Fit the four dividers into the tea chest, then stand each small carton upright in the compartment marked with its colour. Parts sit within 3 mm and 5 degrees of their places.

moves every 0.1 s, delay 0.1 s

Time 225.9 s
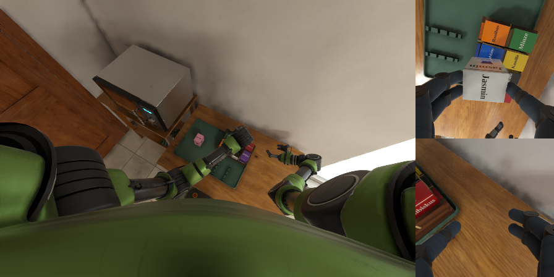C565 R611726334476569568594499533066t500458645i512541646m488541646e577649258 L548699334499600500542501591056t500537645i512464646m488464647e468649269 E505566

L513545495500508499500
L504543498
L500530499500501499500
hold
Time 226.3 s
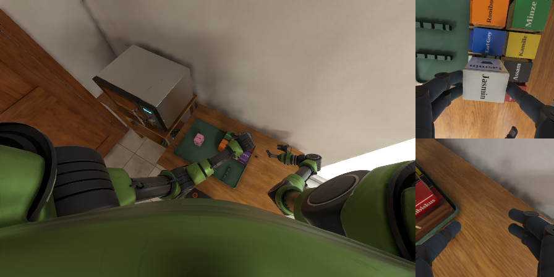C565 R611726334476569568594499533066t500458645i512541646m488541646e577649258 L553712332499600500551501586056t500537645i512464646m488464647e472648270 E505566

hold
hold
hold
hold
hold
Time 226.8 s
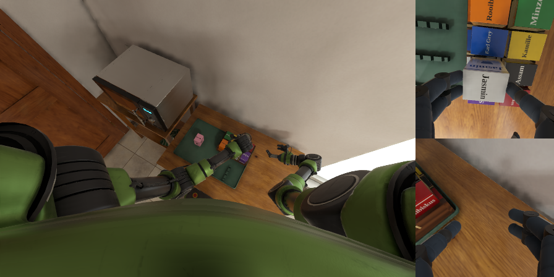C565 R611726334476569568594499533066t500458645i512541646m488541646e577649258 L553715332500600500551500586056t500537645i512464646m488464647e472647271 E505566

hold
L499500499
L499502499
L499504500
L500506500
L499507500
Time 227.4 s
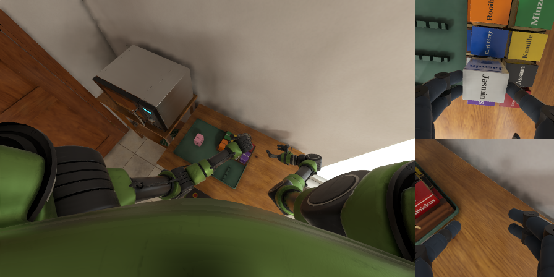C565 R611726334476569568594499533066t500458645i512541646m488541646e577649258 L553716333500600500551500586056t500537645i512464646m488464647e472647271 E505566

L499507499
L499507499
L499507499
L499507499
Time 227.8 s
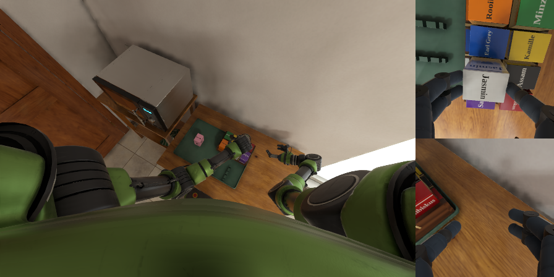C565 R611726334476569568594499533066t500458645i512541646m488541646e577649258 L553718333500600500551500586056t500537645i512464646m488464647e473647271 E505566

L499507499
L499507499
L499507499
L499507499
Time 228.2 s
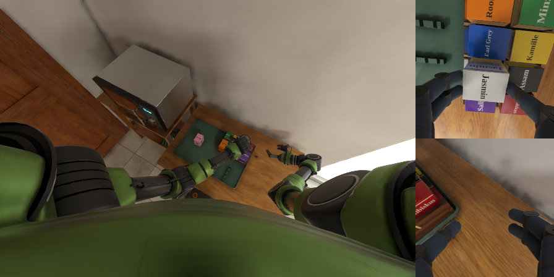C565 R611726334476569568594499533066t500458645i512541646m488541646e577649258 L553721333500600500551500586056t500537645i512464646m488464647e473647271 E505566

L499507499
L499507499500500500500
L499507499
L499507499
